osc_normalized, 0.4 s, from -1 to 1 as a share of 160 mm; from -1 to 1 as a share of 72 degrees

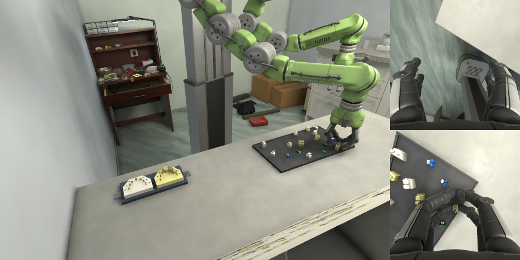R 588 43 29, -4 13 -99, 96 29 0, 0, tips 18 -6 147, 18 9 147, -18 14 147, -18 -13 147. L 399 381 122, 0 0 -100, 23 -97 0, 126, tips 18 74 147, 18 -74 147, -18 -74 147, -18 74 147. Base. Camera 843 -742 504, -73 47 -50, 57 81 -7

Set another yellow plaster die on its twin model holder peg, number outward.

[0.003, -0.001, 0.041, 0.000, 0.000, 0.000, 1.00, 0.000, 0.014, -0.009, 0.000, -0.020, -0.014, 0.000, -0.039, -0.012, 0.000, 0.040, -0.012, 0.000, 0.000, 0.000, 0.000, 0.000, 0.000, -1.00, 0.000, 0.000, 0.000, 0.000, 0.000, 0.000, 0.000, 0.000, 0.000, 0.000, 0.000, 0.000, 0.000, 0.000, 0.000]
